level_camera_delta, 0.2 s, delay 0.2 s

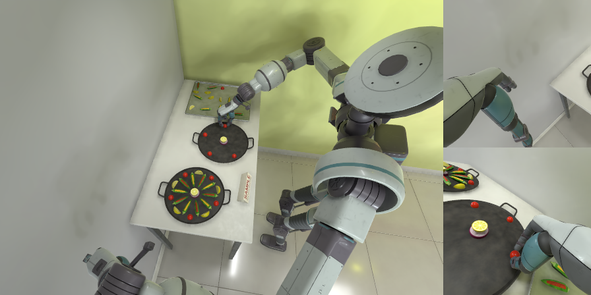R 52 1037 900, -1 99 -13, -100 -2 -8, 7, tips 21 38 153, 24 75 155, 9 55 83. L -301 775 70, 0 100 0, 93 0 -37, 119, tips 21 13 152, 30 -130 154, 6 -130 154. Base. Camera 1925, 3 82 57, 100 -3 0

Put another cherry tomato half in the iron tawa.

R500504500500500500493t501502500i500498500m500500500 L500500500 B500500500
